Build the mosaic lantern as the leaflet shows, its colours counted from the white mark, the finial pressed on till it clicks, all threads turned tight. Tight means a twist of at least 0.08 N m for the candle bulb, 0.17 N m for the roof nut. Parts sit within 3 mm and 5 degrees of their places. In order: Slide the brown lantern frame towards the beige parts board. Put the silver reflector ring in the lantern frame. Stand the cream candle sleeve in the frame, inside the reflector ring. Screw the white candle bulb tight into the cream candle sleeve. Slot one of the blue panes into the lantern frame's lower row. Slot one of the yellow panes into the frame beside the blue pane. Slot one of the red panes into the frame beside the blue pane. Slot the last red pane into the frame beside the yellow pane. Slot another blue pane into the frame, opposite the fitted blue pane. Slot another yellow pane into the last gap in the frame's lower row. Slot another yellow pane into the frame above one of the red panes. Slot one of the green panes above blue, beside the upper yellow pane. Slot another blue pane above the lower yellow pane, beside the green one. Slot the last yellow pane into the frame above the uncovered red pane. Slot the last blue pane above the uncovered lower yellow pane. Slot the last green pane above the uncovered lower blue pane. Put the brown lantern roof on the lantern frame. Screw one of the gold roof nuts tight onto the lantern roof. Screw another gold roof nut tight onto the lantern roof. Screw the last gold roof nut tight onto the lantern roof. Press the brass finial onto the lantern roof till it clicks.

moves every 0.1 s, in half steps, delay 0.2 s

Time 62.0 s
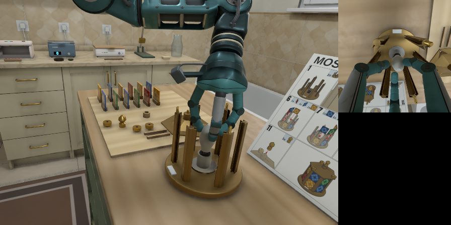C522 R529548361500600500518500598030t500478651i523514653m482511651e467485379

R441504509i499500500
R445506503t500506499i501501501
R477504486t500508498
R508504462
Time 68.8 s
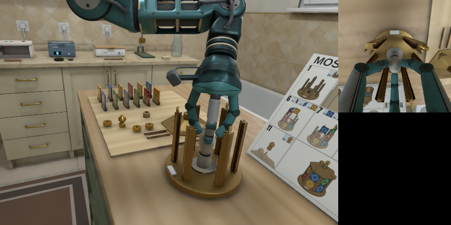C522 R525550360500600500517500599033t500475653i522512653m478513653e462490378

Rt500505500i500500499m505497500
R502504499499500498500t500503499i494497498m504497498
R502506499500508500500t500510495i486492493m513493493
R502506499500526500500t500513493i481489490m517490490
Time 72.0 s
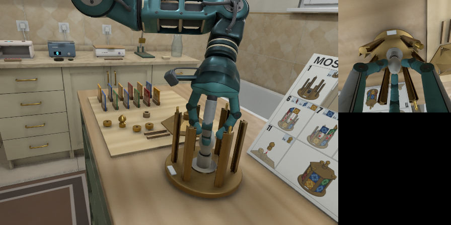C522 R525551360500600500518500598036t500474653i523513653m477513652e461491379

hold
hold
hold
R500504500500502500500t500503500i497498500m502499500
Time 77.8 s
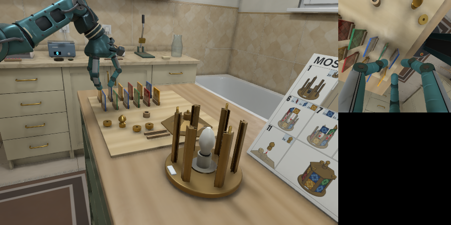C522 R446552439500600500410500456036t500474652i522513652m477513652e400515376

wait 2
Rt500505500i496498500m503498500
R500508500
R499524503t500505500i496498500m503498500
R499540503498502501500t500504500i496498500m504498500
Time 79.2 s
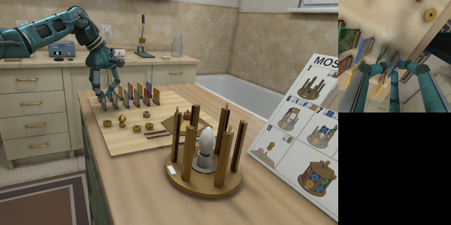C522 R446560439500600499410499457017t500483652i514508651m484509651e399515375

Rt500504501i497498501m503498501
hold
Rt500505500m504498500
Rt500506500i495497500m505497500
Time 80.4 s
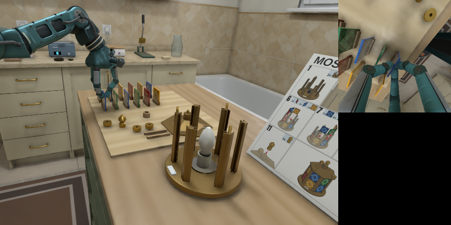C522 R446560439500600499410500457005t500488653i509505652m492505653e399515375

R500486500i484491490m516491489
R498458501
R509430490500506500500
R525416470500518500500
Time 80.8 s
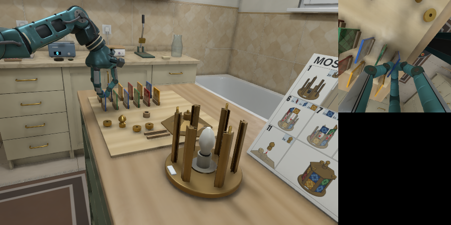C522 R446557439500600500410500457001t500489654i506504652m493504652e399515376

R546422449499534498500
R563440427497546499500
R575458413496554500500
R579466409495558498500
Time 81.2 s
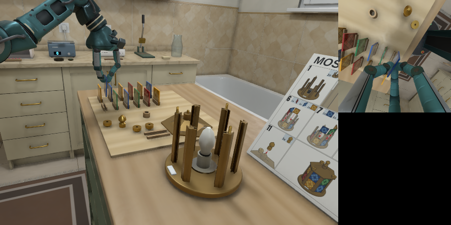C522 R452541432501600500404501473001t500489654i506504652m493504652e401515380

R580472406495560498500
R580474406497560497500
R582474404497562497500
R583474403496562495500i486491490m514491491
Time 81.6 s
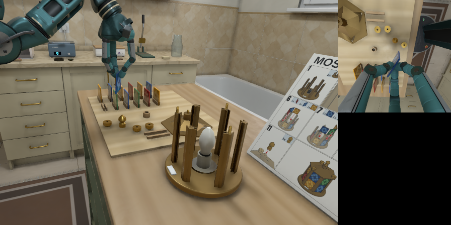C522 R468534413500600498401501513001t500489654i506504652m493504652e408515384

R583474403496562495500
R583474403496562495500
R584474400494562496500
R586474400494564496500
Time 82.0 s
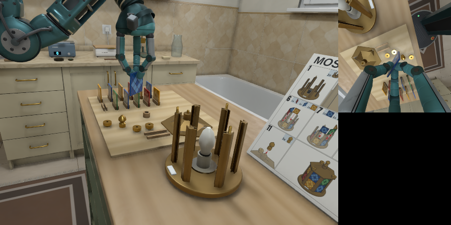C522 R485528393501600496416503554001t500489654i506504652m493504652e422512387

R584474400496564495500
R584476400498562494500
R583476401496562495500i486490490m513491491
R580476405496562495500i486490490m513491491
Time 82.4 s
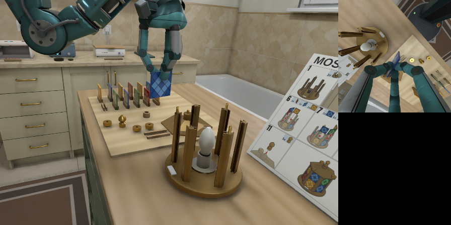C522 R502522373501600494447506585001t500489654i506504652m493504652e441505384

R576480411498562494500i486490490m513491491
R570486417498560494500i486490490m513491491
R553502435501556497500i486490490m513491491
R530524457502548499500i486490490m513491491
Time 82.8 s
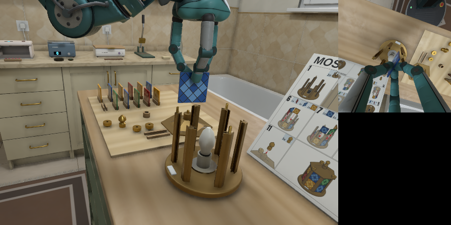C522 R517518354501600492488508599001t500489654i506504652m493504652e459493377

R511540480503534501500i486490490m513491491
R502542495i486490490m513491491
R500532500500504500500i486490490m513491491
R498522501i486490490m513491491
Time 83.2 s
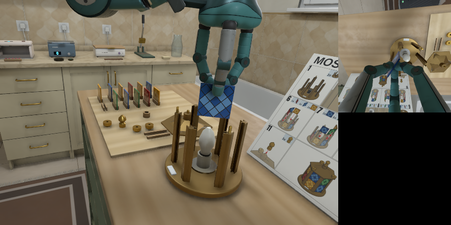C522 R523523346498600494518506598001t500489654i506504652m493504652e464488373

Ri486490490m513491491
R500506500t500518490i486490490m513491491
Ri486490490m513490491
Ri486490490m512490491
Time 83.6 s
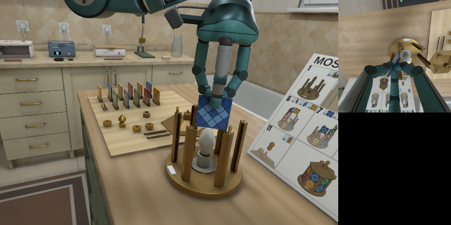C522 R523526346498600494519506598001t500489654i506504652m493504652e464488373

Ri486490490m512490491
Ri486489490m512490491
Ri487489490m512490491
Ri487489490m512490491
Ri487489490m512490491
Ri487489490m512490491
R499504503500502500500i487489490m512490491
R499506503i487489490m512490491
R501510502i487489490m512490491
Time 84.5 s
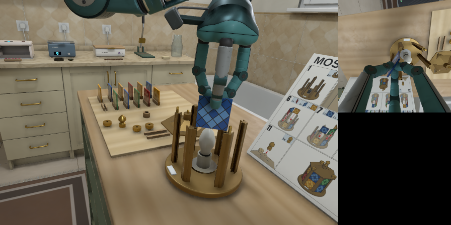C522 R523526346498600494519506598001t500489654i506504652m493504652e464488373

R500514500i487489490m512490491
R500516500t500519490i487489490m512490491
R500514500i487489490m512490491
Ri487489490m511490491
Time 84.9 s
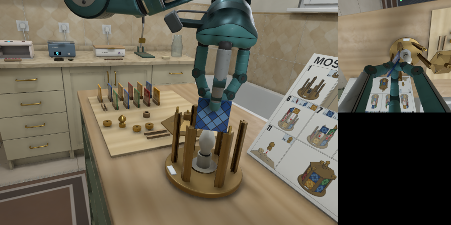C522 R523528346498600494519506598001t500489654i506504652m494504652e463489373

Ri487489490m511490491
R500502500i487489490m511490491
Ri487489490m511490492
Ri487489490m511490492
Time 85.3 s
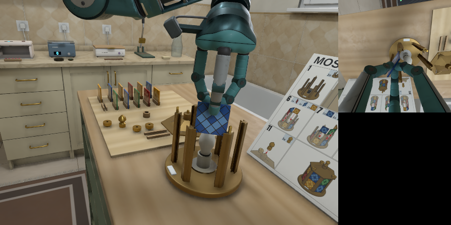C522 R523529346498600494519506598001t500489654i506504652m493504652e463489373

R500506500i487489490m511490492
R500530500i487489490m511490492
R500556500i487488490m511490492
R500574500i487488490m511490492
R500582500i487488490m511490492
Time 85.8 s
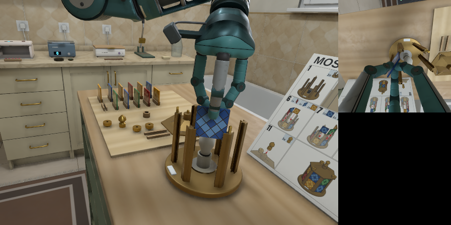C522 R523535346498600494519506598001t500489654i506504652m493504652e462490373

R500582500i487488490m511490492
R500578500i488488490m511490492
R502562499i488488490m511490492
R500546500i488488490m511490492
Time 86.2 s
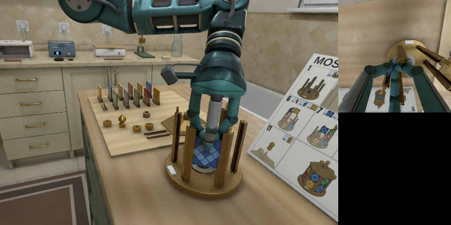C522 R523551346498600494519506598001t500489654i506504652m493504652e462490374

R503530501i488488490m511490492
R501522502i488488491m510490493
Ri488488491m510490493
R500506500i488488490m510490492
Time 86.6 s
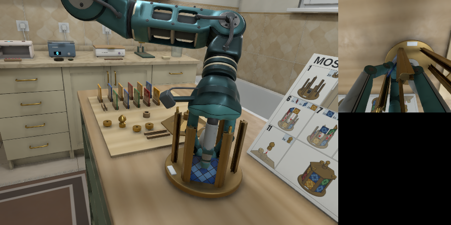C522 R523558346498600494519506598001t500489654i506504652m493504652e463489373

Ri488488490m510489492
Ri488488490m510489492
Rt500515492i491491493m508492494
Rt500505498i497497498m503497498
Rt500499500i501500500m499500500
Rt500499500i501501500m499501500
Rt500499500i502501500m498501500
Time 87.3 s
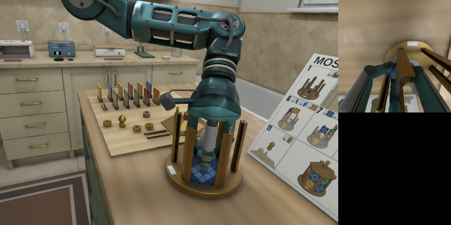C522 R523558346498600494519506598002t500488654i507504652m493504652e463489373

Rt500499499i502501500m498501500
Rt500495499i505503500m495503500
Rt500493498i509505500m491505500
Rt500495499i507504501m493504501
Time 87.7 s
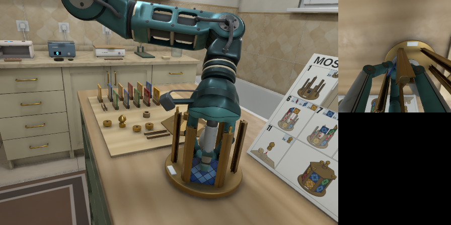C522 R523558346498600494519506598007t500485654i509505652m491505652e463489373

Rt500498499m496502500
R502498499t500501500m499501500
R502478499
R502454499
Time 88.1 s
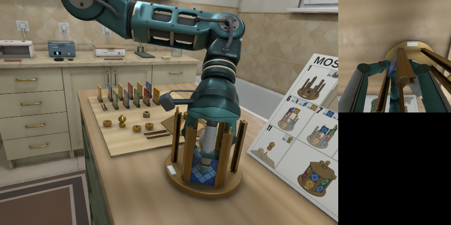C522 R522558346498600494519506598021t500480652i516509652m484509652e463489373

R500430500
R500418500
R501408502
R501408508499498503500
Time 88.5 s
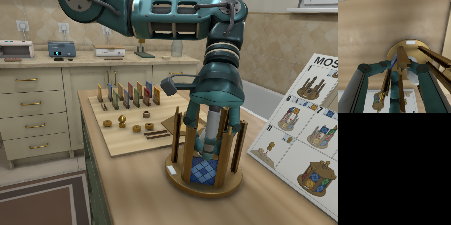C522 R523547346499600494519506598021t500481653i516509653m484509652e461491374

R498430538501488502500
R493458572501478502500
R487490605501470502500
R484512623500468500500
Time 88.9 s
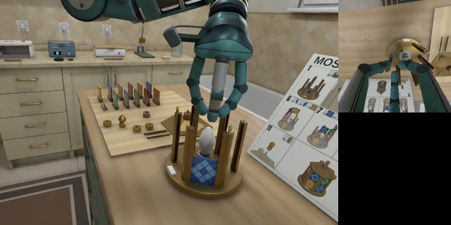C522 R522530351499600494514506599021t500481653i516509653m484509652e461491377

R478524630503466501500
R476526631503466501500
R473526630503466501500
R471524629503466501500
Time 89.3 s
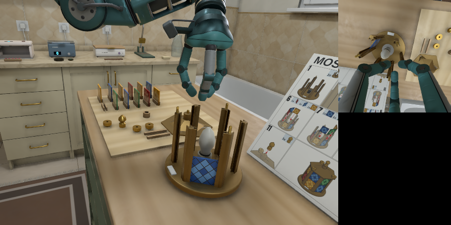C522 R519532376500600494491506599021t500481653i516509653m484509652e454497389

R466522628504468500500
R462520628504470500500
R455518627503470501500
R452516626503470501500
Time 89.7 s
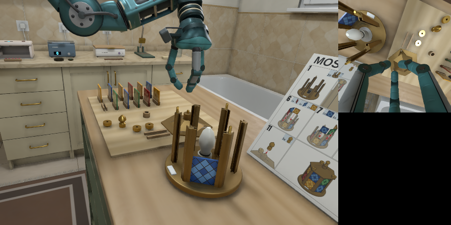C522 R512536403500600496468504595021t500481653i516509653m484509652e447500400

R449516623503470501500
R444514622503472501500
R440512622503472503500
R437510619503472503500
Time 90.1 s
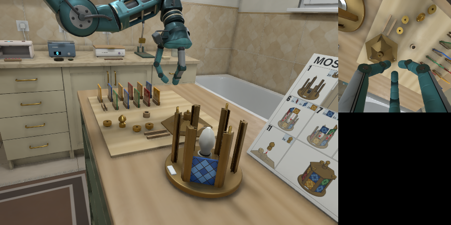C522 R502539429501600497448503586021t500481653i516509653m484509652e440500410

R436510617503470501500
R433510616503470501500
R432516612504470500500
R433524605504472500500
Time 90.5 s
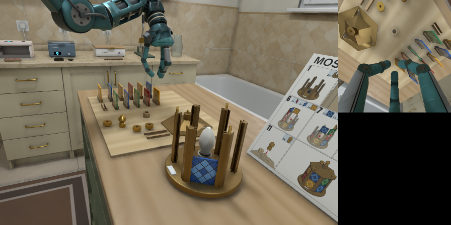C522 R489541454500600498432502573021t500481653i516509653m484509652e434498420

R443544586503476501500
R457562563503482501500
R477570533503490501500
R494566511
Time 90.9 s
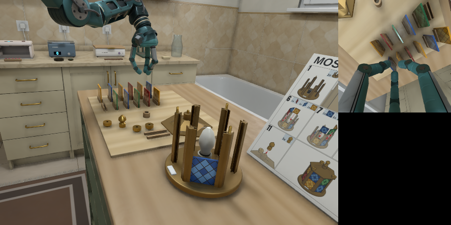C522 R476547473500600499419501559021t500481653i516509653m484509652e429495428

R503548501
R504530498
R502514499
hold
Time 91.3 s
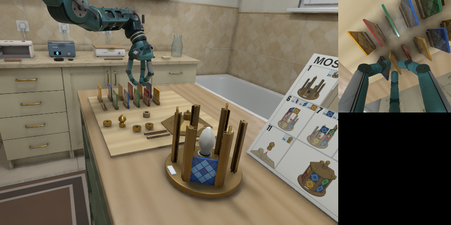C522 R475559476500600500418500557021t500481653i516509653m484509652e429494429

hold
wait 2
Rt500505500i496497500m504498500
hold
Rt500505500i495497500
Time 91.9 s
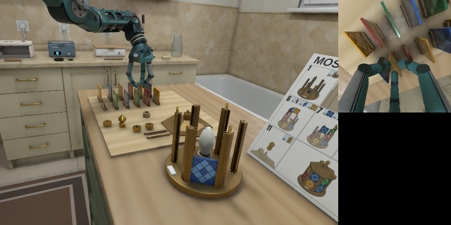C522 R475560476500600500418500557021t500481653i516509653m484509652e429494429

Rt500505500i495497500m504498500
Rt500505500i495497500m504498500
Rt500505500i495497500m504498500
Rt500500499i499500499m504497500
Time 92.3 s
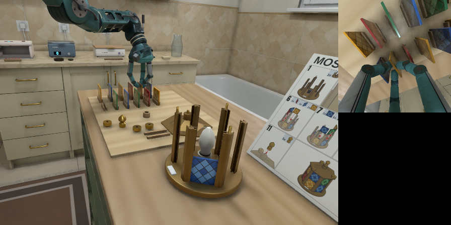C522 R475560476500600500418500557009t500488653i511506653m488507652e429494429

Rm505497500
Rt500499499m505497499
Rt500502499i496498498m502499498
Rt500506498i490494495m507496495
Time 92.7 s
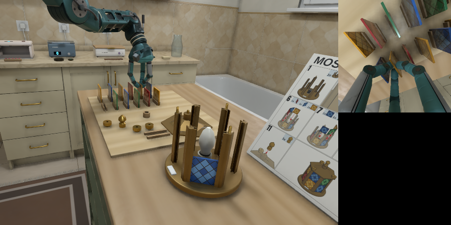C522 R475560476500600500418500557007t500488652i511507653m491505653e429494429

Rt500511495i484491491m513493491
Rt500513493i481489488m516491489
Rt500511494
R501488502
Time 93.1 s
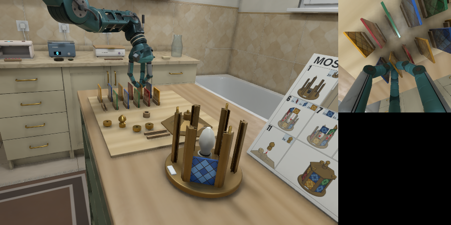C522 R475560476500600500418500557002t500492651i510506653m493504651e429494429

R501462502
R504436494
R508420477
R516420450
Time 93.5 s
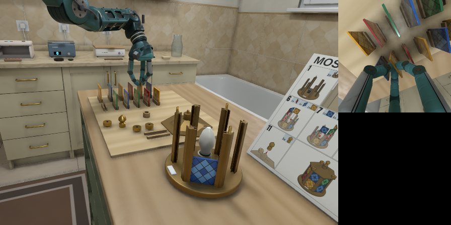C522 R475554476500600500418500557001t500493651i510506653m494504651e428495428

R525432423
R533448402
R539458389497500499500
R542464381
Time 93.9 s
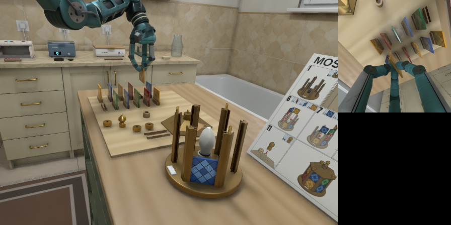C522 R478538465500600501418500557001t500493651i510506653m494504651e429500420

R542468377
R542470375
R542470375498502501500
R540470376498504501500
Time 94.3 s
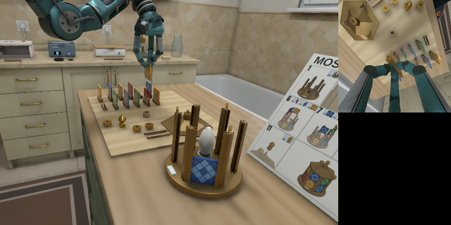C522 R487530440501600500418500557001t500493651i510506653m494504651e431505407

R540470377499504503500
R540470377499504503500
R538472376497504503500
R538474376496506502500
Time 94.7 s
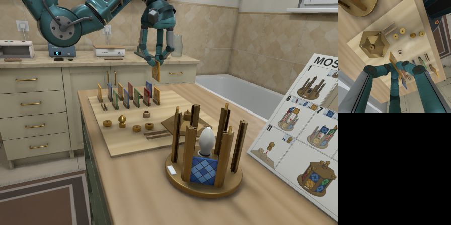C522 R495524414499600500419499559001t500493651i510506653m494504651e436506397

R538474376496506502500
R538476376499506503500
R538480376499504503500
R538486376497504503500
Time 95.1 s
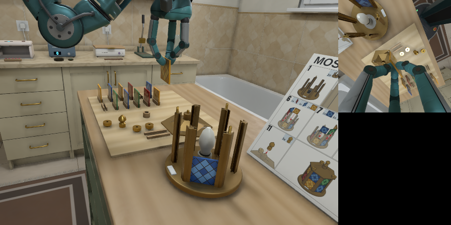C522 R502518389497600499421498562001t500493651i510506653m494503651e443504387

R538492376497506503500
R532512394
R522540422498504501500
R513554458
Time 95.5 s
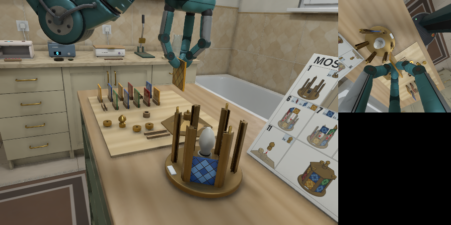C522 R510515363494600499424496565001t500493651i510506653m494503651e450500376

R505548485
R500534500
R499522503
hold
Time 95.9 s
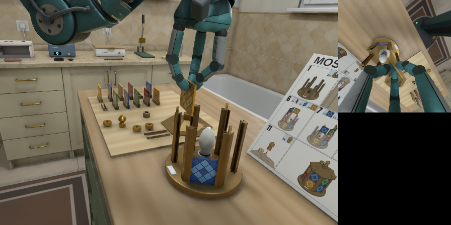C522 R512524355493600499424496565001t500493651i510506653m494503651e447502374

R500504500
hold
hold
hold
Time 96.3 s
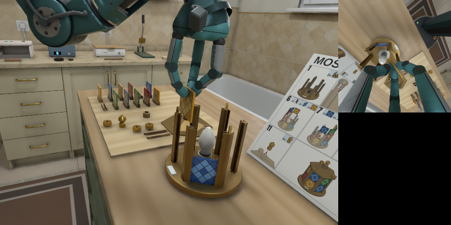C522 R512526355494600498424496565001t500493651i510506653m494503651e446503374

hold
hold
R499504503496500502500
R497506503492502501500
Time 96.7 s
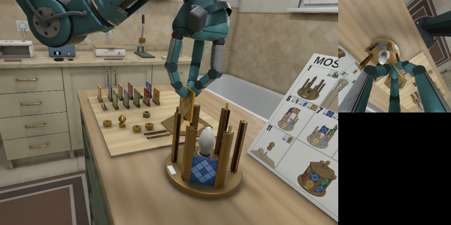C522 R512526355494600498424497565001t500493651i510506653m494503651e446503374

R497510503
R499512503
R498516501
R500518500
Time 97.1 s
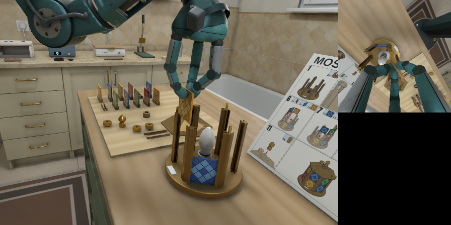C522 R512527355493600494425499566001t500493651i510506653m494503651e445503376

hold
hold
R500502500
hold
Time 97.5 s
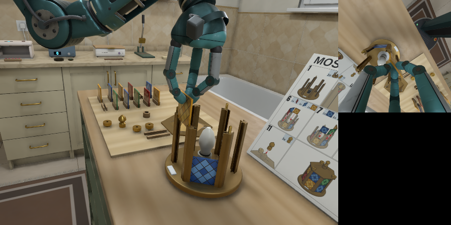C522 R512529355493600495425498566001t500493651i510506653m494503651e444504376

R500508500
R500534500
R500566500
R500588500
R500594500
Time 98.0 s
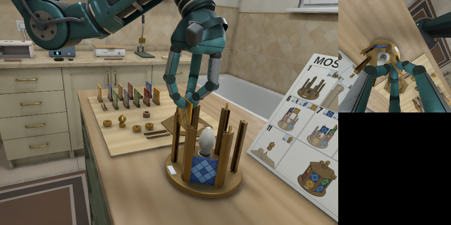C522 R512536355493600495425498566001t500493651i510506653m494503651e442505376

R498592501
R500582500
R500558500
R500536500
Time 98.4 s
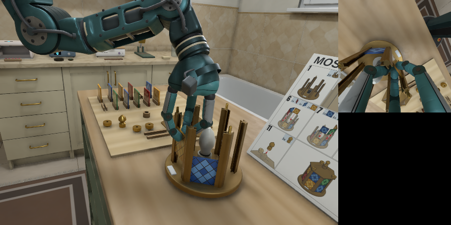C522 R512554355493600495425498566001t500493651i510506653m494503651e438507376

R500516500
R500506500
hold
hold
